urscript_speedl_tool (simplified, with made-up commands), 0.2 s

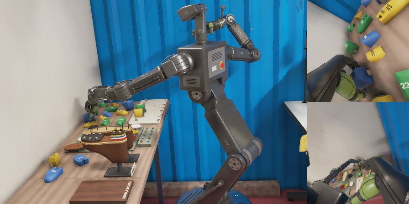R 287 209 2110, -47 40 -79, -88 -8 48, 96, tips 15 -12 123, 21 106 124, 4 106 125, -13 107 122, -28 104 102. L -465 665 2023, -38 93 -3, 8 0 -100, 58, tips 15 -10 124, 23 -83 126, 6 -83 125, -10 -41 66, -21 -39 59. Base. Camera 694, -3 29 96, 100 9 0

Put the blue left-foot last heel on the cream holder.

right: speedl(in_tool([0.000, 0.000, 0.000, 0.00, 0.00, 0.00]), a=5)
right: rq_move(0)
right: set_thumb([0.000, 0.000, 0.000])
right: set_index([0.000, 0.000, 0.000])
right: set_middle([0.000, 0.000, 0.000])
right: set_ring([0.000, 0.000, 0.000])
right: set_little([0.000, 0.000, 0.000])
left: speedl(in_tool([0.000, 0.000, 0.000, 0.00, 0.00, 0.00]), a=5)
left: rq_move(164)
left: set_thumb([0.001, -0.064, 0.001])
left: set_index([0.000, 0.060, 0.000])
left: set_middle([0.000, 0.060, 0.000])
left: set_ring([0.000, 0.000, 0.000])
left: set_little([0.000, 0.000, 0.000])
set_base([0.000, 0.000, 0.00])
